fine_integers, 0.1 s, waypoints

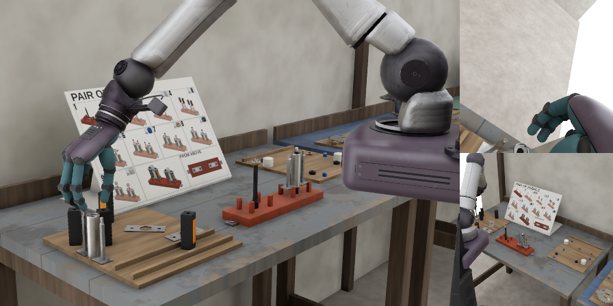R 565 275 919, 0 -1 -100, 33 94 -1, 35, tips 15 22 125, 24 72 125, 6 72 125, -10 40 66, -21 39 60. Base. Camera -82 1117 1261, 40 -89 -24, -91 -41 1
56452,27502,91889,-5218,-30975,103,3520,1506,2188,12461,2382,7200,12533,612,7215,12530,-994,4035,6570,-2105,3942,5977,0,0,0

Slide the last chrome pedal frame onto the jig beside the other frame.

56551,27691,91792,-5237,-31000,66,3629,1503,2098,12447,2364,7241,12510,616,7261,12536,-964,4034,6565,-2141,3937,5988,-14,-38,-2
